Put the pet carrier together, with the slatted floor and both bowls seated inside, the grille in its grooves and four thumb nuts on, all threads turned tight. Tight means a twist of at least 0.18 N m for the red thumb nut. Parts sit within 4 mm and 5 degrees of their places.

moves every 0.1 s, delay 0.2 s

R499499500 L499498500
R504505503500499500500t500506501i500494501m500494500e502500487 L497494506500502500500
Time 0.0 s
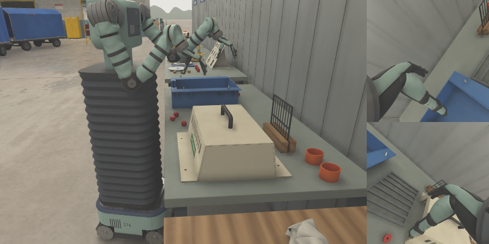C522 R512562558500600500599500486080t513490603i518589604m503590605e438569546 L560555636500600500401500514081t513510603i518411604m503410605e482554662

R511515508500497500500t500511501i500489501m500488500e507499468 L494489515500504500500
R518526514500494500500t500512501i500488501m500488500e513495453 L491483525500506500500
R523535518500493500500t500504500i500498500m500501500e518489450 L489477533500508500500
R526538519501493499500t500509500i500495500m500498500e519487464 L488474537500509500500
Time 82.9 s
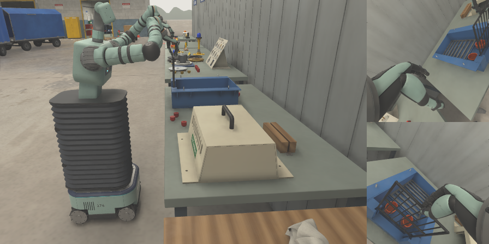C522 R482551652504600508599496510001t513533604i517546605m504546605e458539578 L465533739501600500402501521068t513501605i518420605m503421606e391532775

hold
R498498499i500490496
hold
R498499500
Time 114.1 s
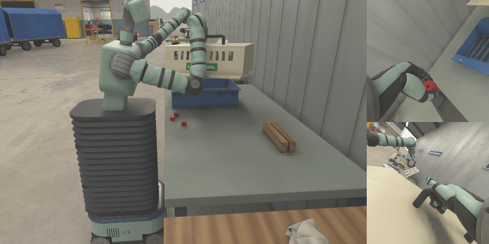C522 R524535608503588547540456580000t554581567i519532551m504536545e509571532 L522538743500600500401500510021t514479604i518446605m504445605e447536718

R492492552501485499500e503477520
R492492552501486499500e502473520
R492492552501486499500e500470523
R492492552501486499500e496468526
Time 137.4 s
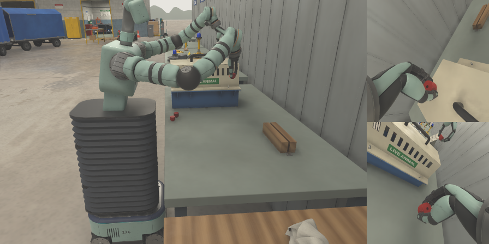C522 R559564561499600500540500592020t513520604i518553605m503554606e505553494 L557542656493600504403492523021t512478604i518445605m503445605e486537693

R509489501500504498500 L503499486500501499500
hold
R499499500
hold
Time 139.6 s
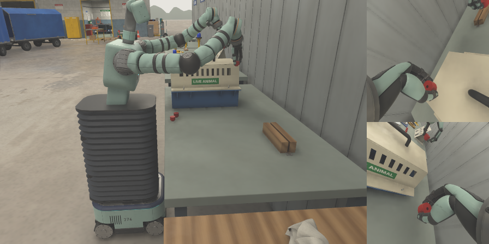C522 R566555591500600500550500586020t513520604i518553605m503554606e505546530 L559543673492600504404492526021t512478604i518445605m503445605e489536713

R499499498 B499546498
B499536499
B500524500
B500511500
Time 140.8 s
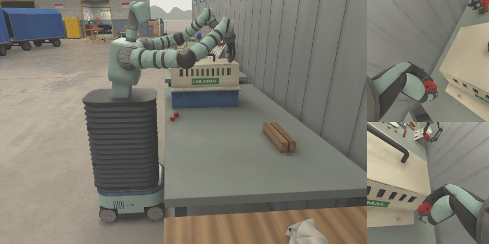C522 R563555620500600500551500586020t513520604i518553605m503554606e501546559 L557543702492600504404491527021t512478604i518445605m503445605e487536742

R498510500 L498510499
R498522501499500499500 L498524500499500500500
R498531502 L498535501
R498537502499500498500 L498542502498500500500
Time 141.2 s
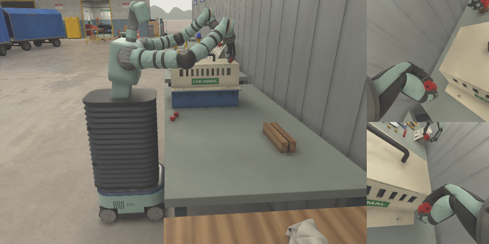C522 R562558620500600500551500586020t513520604i518553605m503554606e501547559 L557545701492600505404492527021t512478604i518445605m503445605e487537743

R498536501 L497545501498499499500
R497531500499499499500 L497545500
R497525500 L497540500499500500500
R498519500 L498534500
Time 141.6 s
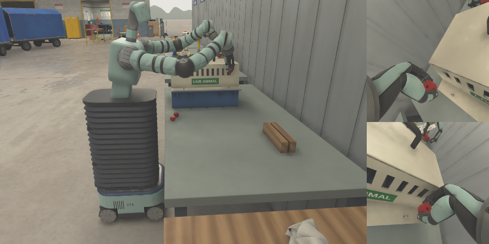C522 R562571620502600499551500586020t513520604i518553605m503554606e499557556 L556561702493600502404492527021t512478604i518445605m503445605e484549748

R499509500 L498527500499500500500
R499502500 L498520500
L499510500t502487496i500508498m501505499
L499502500
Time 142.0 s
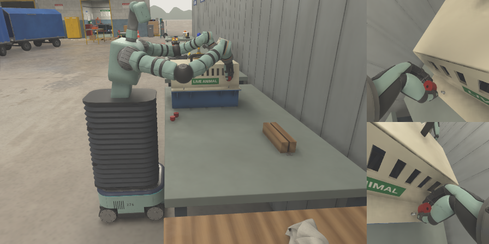C522 R562582620503600498550500586020t513520604i518553605m503554606e498562556 L556579702493600501404493526021t512478604i518445605m503445605e481559751

hold
hold
R499498500
hold
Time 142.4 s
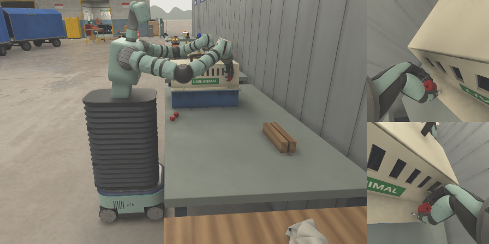C522 R562582620503600498550500586020t513520604i518553605m503554606e498562556 L556583702493600501404493526021t513478604i518445605m504444606e481561751

hold
R499497500
hold
hold
hold
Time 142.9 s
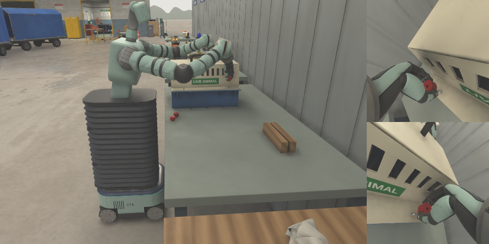C522 R562582620503600498550500586020t513520604i518553605m503554606e498562556 L556583702493600501404493526021t513478604i518445605m504444606e481561751

R499505500 L498504500501500499500
R499510499 L498510501501500497500
R500511499 L499511501501500497500
R500510499 L499509501e499511498
R499507499500501500500 L498507500
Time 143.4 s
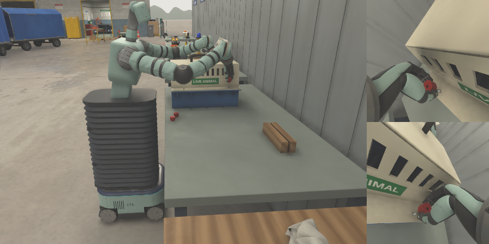C522 R562584620503600498550500586020t513520604i518553605m503554606e498563556 L556584702494600501404494526021t513478604i518445605m504444606e480563751

R498504500 L499504500500500499500
R498503500 L499503500
R499503499 L498503500
R499502499
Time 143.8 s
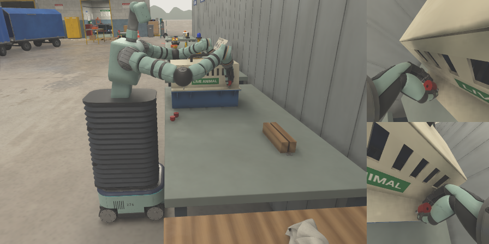C522 R562588620503600498551500586020t513520604i518553605m503554606e497566555 L556589702496600502404496526021t513478604i518445605m504444606e479566751

L499499499
R499498500
hold
L499499500t501488497m500507497
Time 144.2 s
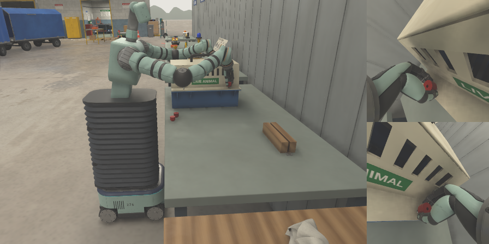C522 R562590620503600498551500586020t513520604i518553605m503554606e497567555 L556590702497600502404496526021t513478604i518445605m504444606e479567752

R499502500500501499500 L499503500
R499505500500503499500 L499506500500501500500
R499503500500507500500t501515496i499492498m501493497 L498504500500504500500
R499500500500511500500 L498500500500508500500
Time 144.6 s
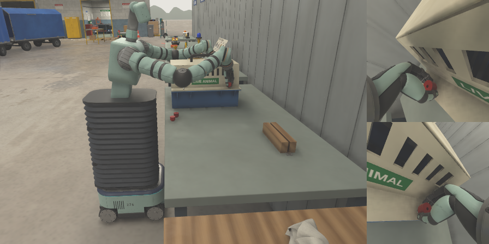C522 R563591620503600498552500585020t513520604i518553605m503554606e497567555 L556592702497600502404496526021t513478604i518445605m503445605e479567751

R499499500500515500500 L498499500500512500500
R499498500500518500500 L498499500500514500500
R499499500500518500500 L498499500500515500500
R499499500500518500500 L498499500500516500500
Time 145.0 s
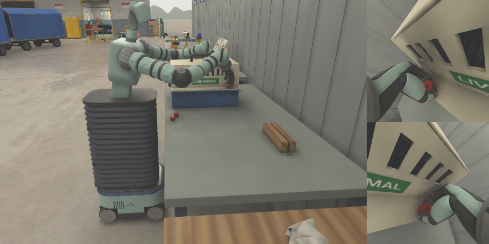C522 R563592620503600497567500574020t512520604i518553605m504554605e496567554 L556592702497600503408496540020t513478604i518445605m503444605e478568752

R499498500500518500500 L498499500500516500500
R499498500500517499500 L498499500500516500500
R499499500500514499500 L498499500501516500500
R499498500500510500500 L498499500500515500500
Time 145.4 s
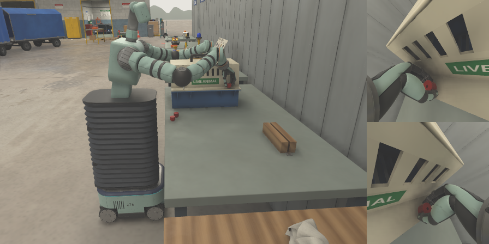C522 R563592620502600497585500553020t512520604i518553605m504554605e496566553 L556592702498600503421496561020t513478604i518446605m503445605e478569751

R499498500500505500500 L498499500500511500500
R499499500500502500500 L498499500500508500500
hold
L499499500500501500500
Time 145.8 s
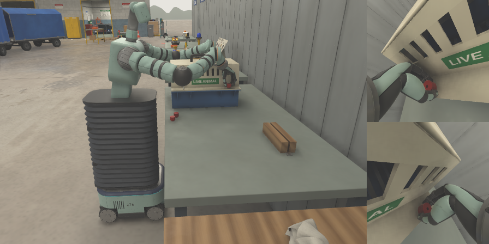C522 R563592620502600497591500541020t512520604i518553605m504554605e497565554 L555592702498600504434496575020t513478604i518446605m503445605e479569750

Rt503515496m500494497
hold
hold
hold
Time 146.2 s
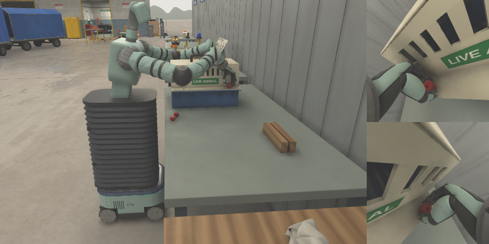C522 R563592620502600497591500541020t512520604i518553605m504554605e497565554 L555592702498600504436496577020t513478604i518446605m503445605e480569749

R499498500500499500500t502508499i500496499m500497499 Lt500494499i500504499m500503499
Rt499500500i500499500m500500501 L498499500500499499500t500501500i500501500m500501500
R499499500500498499500t500499500i500501500m500501500 L498499500499498499500i500499500m500499500
R498499500501494499500t500499500i500502500m500502500 L498499501498494498500t500501500i500498500m500498500
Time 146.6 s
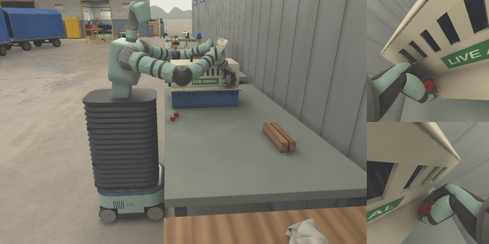C522 R563592620502600497591500542021t512520604i518554606m504555605e497565554 L555592702499600504436496577021t513479604i518445605m503444605e480569749

R498499499503478498500t500499500i500502500 L498498502494480494500t500502500i500498500m500498500
R498499497504462496500t500498500i500503500m500503500e492514495 L498498503491466490500t500503500i500497500m500497500e480517516
R498498497506456495500t500496500i500503500m500503500 L497497503491460487500t500502500
R498498497507455496500t500497500 L497497501492461486500t501500500
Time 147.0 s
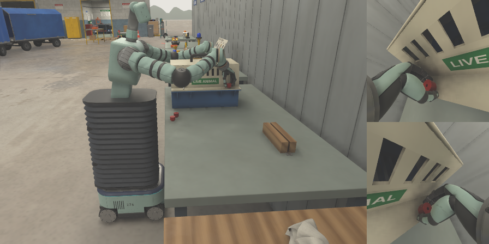C522 R563592620503600499583498556025t512518605i518556606m503557605e495566552 L555593703503600500425503566025t513480604i519443606m503442605e476571753

R499498497508455497500t501500500i500504500m500502500 L498497501495476490500t500499500
R500499497508456498500m500502500 L499498500498492496500i499501499
R500499498507458499500t500502500
R500498499506460501500t500501500
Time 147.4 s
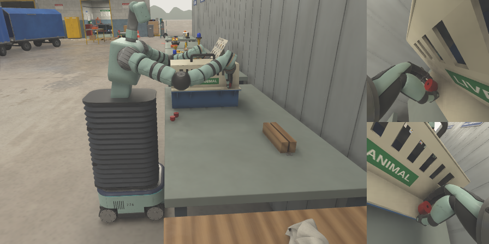C522 R562592619505599513529486595031t512515605i518559606m503560605e495570555 L555592703523597496405523520029t514481604i519440606m503440605e470578756

R499498500504472501500t500501500
R497498501502488500500
R497498500 L498498500
hold
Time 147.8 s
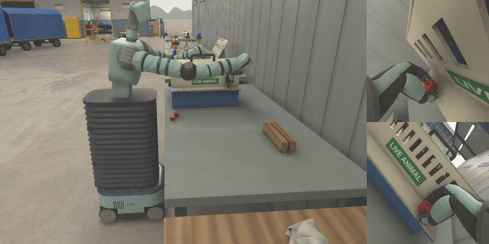C522 R563592619493597523473476593031t512517605i518561606m503561606e504563572 L555592703523597496405524519028t513481604i518441605m503440605e469578756

Rt500501500i500498500m500499500 Lt500501500i500499500m501501500
Rt500505500i500493500m500494500 Lt499497501m501505500
R497498500t500505500 L499498499
Rt500505500i500498500m500494500 Lt500496500i500499500m500505500
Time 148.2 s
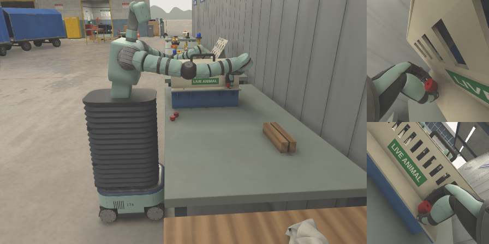C522 R563592619493597523473476593030t512518605i518560606m503560606e504562574 L555592703523597496405524519028t513481604i518440605m503440605e469578756

R497498499500501500500t501500500i500500499 L499498499500501500500t500494500m500500499
R497498499500502500500t501506499i500493498m500498499 Lt500495499i500502500m500502499
R497498499500503500500t501512497i499489497m500497498 L499498499500502500500t501490497i500506499m500504498
R497498499500513500500t502516496i499488497m500495498 L499498499500514500500t501489497m500505499
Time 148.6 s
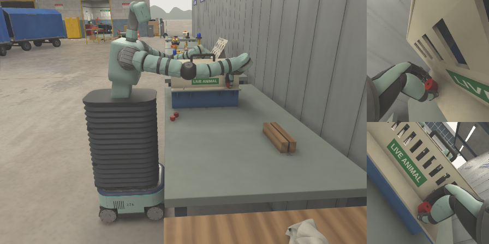C522 R563592619493597523474476593024t512520605i518558606m503556606e504562573 L555592703523597495405524520025t513478605i518439605m503443605e470578756

R497498499500530499500m500495498 L500498500500531500500t500492498e497496505
R496498499500542499500t503515496 L500498500500541500500t500490497i500504499
R496499499500546499500i500489497e472523460 L500498501500545499500t500488496i499505499m501505498
R497499500501548499500e476514469 L501498501500547499500t501486496i499506499e521497479
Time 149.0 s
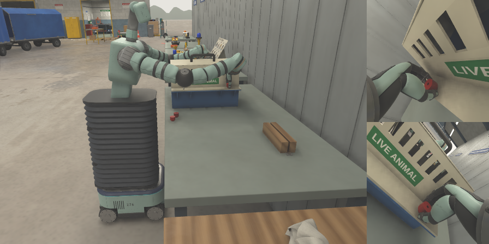C522 R562592619501597522504478597021t511522604i518556605m503556605e499569562 L555592703520597489416523548022t513477604i518441605m503443605e468576758

R497498501501548499500 L501499500500548500500m500506498
R497499501501546499500e491502489 L500499499500547500500m500506498
R497499501501542499500 L500498498500543500500t499487496i500507498
R498498501501538499500 L500498498501538500500
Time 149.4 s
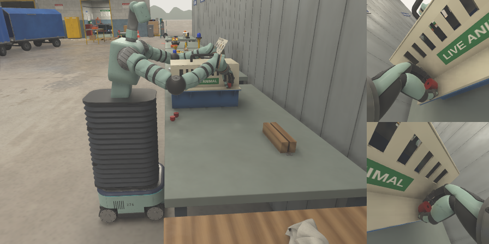C522 R562592619516598515567478571021t512523604i519556606m503556605e489574547 L556592704507597477468524592022t514477604i517441605m503443605e476573751

R499497501501524499500 L498498498501524499500
R498497500501509499500
hold
hold
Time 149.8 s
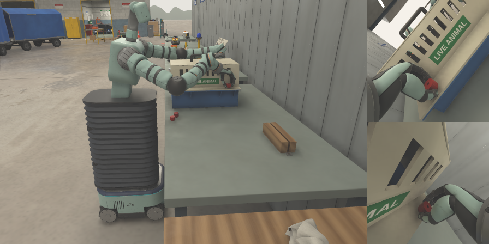C522 R562592619522597508590476535021t512522604i519556606m503556605e490575549 L556592704498597475510525596022t514477604i518442604m503444605e490562734

Rt503511497i499491497 Lt499488497i500505499m501504498
R498498499500498500500t501504499i499496499m500498499 L497498499501498500500t499496499i500502500m500501500
R498498499500494500500t500499500i500501500m500501500 L497498499501494500500t500501500i500499500m500499500
R498498499500487500500t500499500i500501500m500501500 L496499499501487500500t500501500i500499500m500499500
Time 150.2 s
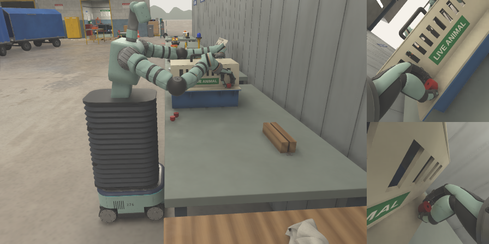C522 R562592619523597508591476534021t512522604i519556605m503556605e490576549 L556592704498597476511525596022t514478604i518442604m503444605e490562734

R499499499499473501500t500498500i500501500m500502500 L496499499500473500500t500501500i500498500m500498500
R499499498499461501500t500497500i500501500m500502500e500495496 L497499500500461500500t501501500i500498500m500498500
R500497498501457500500t500496500i500503500m500503500 L497498500500456500500i500499500
R501497498501456500500i500503500m500503500 L497498499499455500500i500502500
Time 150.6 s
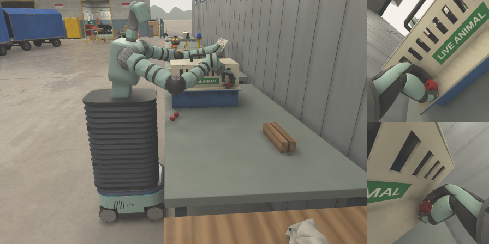C522 R562592619518598512576478561025t512520604i519559606m503559606e489574546 L556592703505597477481523595027t513480604i518440605m503442605e484568744

R501498498500455500500t500499500 L497498499499455499500t500501500i500502500m500498500
R500498499500454500500 L497499498499456499500t499502500i500500501e485501514
R500498501501455500500i499499499m501500499 L498499498499457500500m500498500
R500498501500459500500t501500500 L499498499499459500500
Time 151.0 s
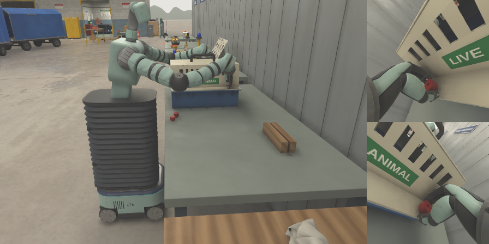C522 R562592618507598521530478593031t512517604i519562606m502562606e493572552 L556592703517597485430523567027t514481604i518441605m503441605e470573758

R499498501499474500500 L499497499499474499500
R498498500499490500500 L499497500500490499500i500499500
R497498499
hold
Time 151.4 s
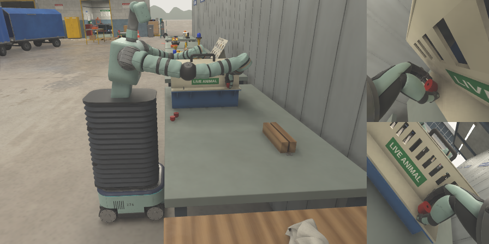C522 R563592619494597523474477594031t513518604i518561605m503562605e503562571 L556592703523597495405524520030t513482604i518440606m503439605e470574758

L499498499
hold
hold
L500498499
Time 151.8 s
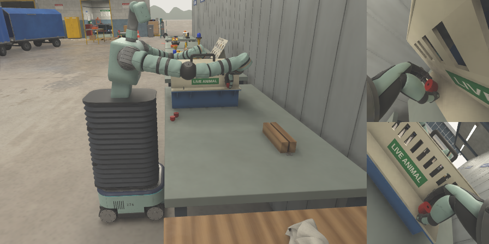C522 R562592618494597522473477594031t513518604i518561605m503562605e504562572 L555592703523597496405524519031t513482604i518439606m503439605e470574758

hold
hold
R497499500
hold
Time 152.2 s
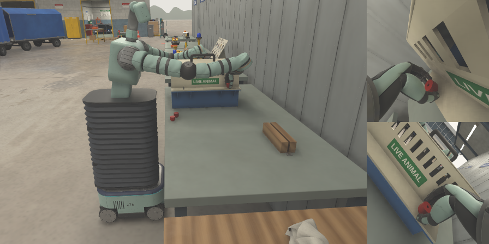C522 R562592619494597522474477594031t513518604i518561605m503562605e504562572 L556592703523597496405523519031t513482604i518439606m503439605e470574758

Rt500504500i500496500m500496500 Lt499495500i500506500m500505500
hold
R498498500t500504500m500496500 L499499500i500506500m500505500
R498498501500501500500t500499500i500496500m500496500 L499499501500501499500t500501500i499501500m500505500
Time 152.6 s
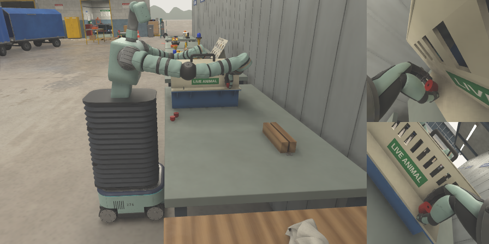C522 R562592619494597522474477594027t513519604i518559605m503560605e503562572 L556592703523597496405523519026t513481604i518442606m503441605e470574758

Ri500501500m500496500 Lt500498499i499503499m500501499
R498498500500502500500m500495500 L499499500500502500500t501492498i499507498m500502499
R498498500500511500500t500506499i500498500m500500499 L499499501500511501500t501486497i500510497m500503498
R497499499500529500500t501511498i500494499m500499499 L499499501500529501500t501484496i500511497m500505498e497497505
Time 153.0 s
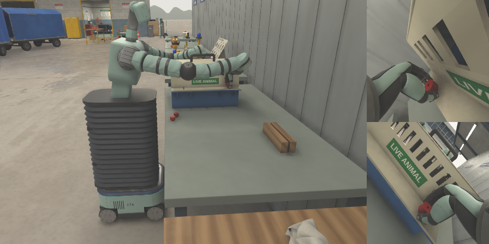C522 R562592619494597522475477594025t513518604i518557605m503556605e503562571 L556592703524597495405524520024t513481604i518444606m503444605e470574758

R496499499501542500500t501514497i500492498m500498498 L499499502500542500500
R496499500501547499500t502513497i499493498m500495498 L500499502500546499500
R497499501501547499500t503513497i499492498m500494498e476509467 L501499502500547499500t500486497i499512497
R497499501501547499500t503512497 L501499502499548499500m501504499
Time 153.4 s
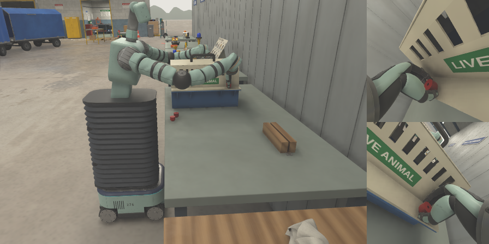C522 R562592619505598522521478595022t511522604i518556605m503558605e496570556 L556592703517597486424522561021t513478604i518443606m503444605e469572760

R497499501501545500500e491500489 L501499501499547500500
R497498502502542500500i499491497m501493498 L501499500500543500500
R498498502501538499500t503510497 L500499499500538499500
R498498501501523499500 L499499499500524499500t498487496i499514496
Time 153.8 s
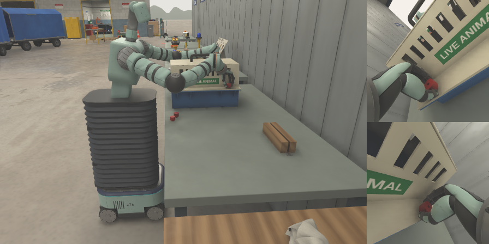C522 R562592619518597514577478560021t512523604i518557605m503558605e489571545 L556592704504597476483524595021t514478604i518443606m503444605e480569748

R499497500500508499500 L498499499
hold
hold
R498498500t502508498i500493498m500495498 Lt498490497i500510497m500503499
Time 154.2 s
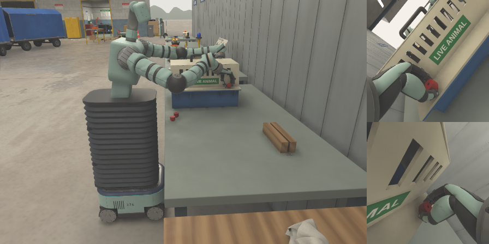C522 R562592619522597509590476536021t513523604i517557605m504558605e490572547 L556592704498597475510525596022t514478604i518443606m504444605e490561735

R498498500500498500500t501503499i500498499m500498499 L498499500501498500500t499497499i500503499m500501499
R498498500500493500500t500499500i500501500m500501500 L498499500500493500500t500501500i500499500m500499500
R498498499500487500500t500499500i500501500m500501500 L497499500500487500500t500501500i499499500m500499500
R498498499500474500500t500498500i500501500m500502500 L497499500500474500500t500501500i499498500m500498500
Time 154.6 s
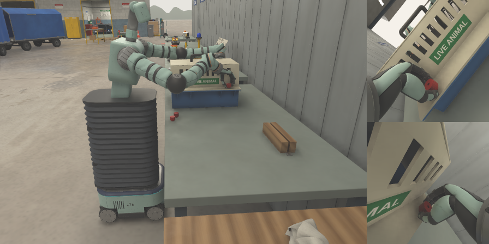C522 R562592619522597509589476538023t513522604i518558605m503558605e490572547 L556592703499597476508524597023t514479604i518443606m504444605e490561735

R499499498500462500500t500498500i500501500e500496497 L497499500500461500500t500502500i500497500m500497500
R500498498500457500500t500498500 L497498500499456500500t500503500i500496500m500496500
R501498498500456500500 L497498500499456499500t500502500e471511531
R501498498500456500500t500499500 L497498499499456499500
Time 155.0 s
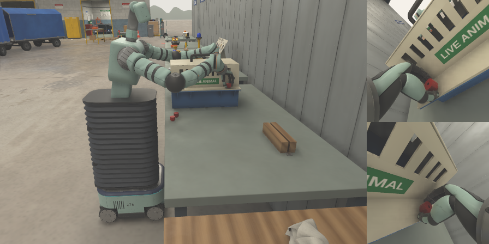C522 R561592619515597517564477573027t513520604i518560605m503561606e488570544 L556592704508597479464523590028t514481604i518440606m504441605e479569749

R501498499501455500500t500499500 L497499498499456500500t499500500i500500499
R501497500501455500500 L498498497499456500500e496500503
R500498501500459499500t500498501i500501500 L499497497499459499500i500501500
R498498501499475499500 L499497499499474499500
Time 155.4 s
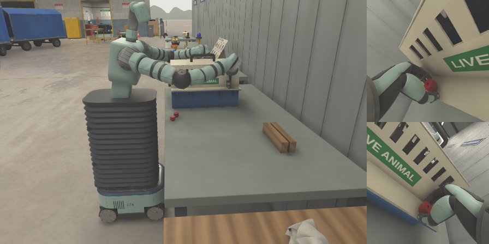C522 R562592618500597524503476597028t512519604i518560605m503561606e496569555 L555592703520597489415522548031t513483604i518438605m504439605e469570761

R497498501499491500500
hold
hold
hold
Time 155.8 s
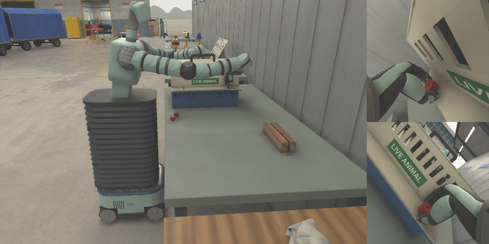C522 R562592619494597524473475593030t512518605i518561605m503561606e503561571 L556592703523597495405524519031t513483604i518439606m504439605e470571759

hold
Rt500506500i500496500m500494500 L500499500t500495500i500506500m500505500
L500498500
R499499499t500501500i500496500m500494500 Li500507499m500505500
R499498500500501500500i500496500 Lt500501500i500502499m500505500
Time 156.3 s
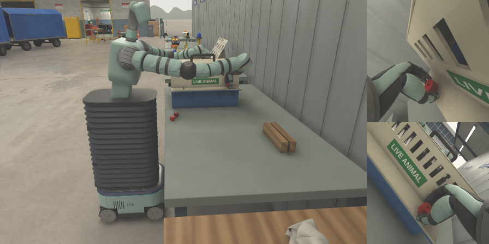C522 R562592619494597523473476593028t512518605i518560605m503560606e503561571 L556592703523597495405524519029t513482604i518440606m504440605e470571759

R498498500500502500500t500503499i500501500m500498499 L500498500500501499500m500505500
R498499499500506500500t500510498i500498499m500498498 L499499500500506500500t500498500i500502500m500500499
R497499499500521500500t501515496i500494498m500496498 L498499501500521501500t500491498i500505499m500500499
R497498500500537499500t501517496i499491498m500494498 L499499502501537500500t501487497i500508498m500501499
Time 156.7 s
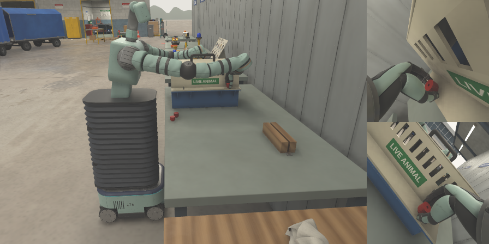C522 R562592619494597523475476594024t513519605i518557605m503555606e503561571 L556592703524597495405524520025t513482605i518443605m504446605e470571759

R496498500500545499500i499491498 L500499502501544499500t500487497i500509497m500503499e505499496
R497498501500548500500t502515496 L501498502500546500500t500487497i499510497m500504499
R498499501501548500500t502514496m501493497e480500471 L501498502499548500500t500486497i499511497m500505499
R497499502501546499500 L501498501499548500500
